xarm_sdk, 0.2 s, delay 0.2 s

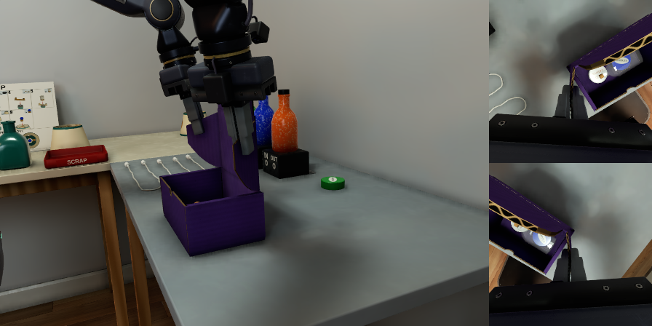R 513 -142 163, 20 11 -97, 53 -85 1, 2. L 536 81 164, 18 -15 -97, -69 -72 -2, 2. Base. Camera 247 -636 266, 46 86 -22, 87 -48 -4
right.set_servo_cartesian([512.8, -142.2, 163.3, 179.2, -13.0, 32.1])
right.set_gripper_position(16)
left.set_servo_cartesian([536.0, 81.2, 164.0, -179.0, -13.2, -43.9])
left.set_gripper_position(16)
base.move(0.0, 0.0, 0.0)

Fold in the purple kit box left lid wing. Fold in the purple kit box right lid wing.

right.set_servo_cartesian([508.2, -130.0, 162.4, 179.2, -13.9, 15.1])
right.set_gripper_position(0)
left.set_servo_cartesian([528.9, 70.9, 163.8, -179.3, -13.5, -26.4])
left.set_gripper_position(0)
base.move(-0.1, -0.2, 0.0)
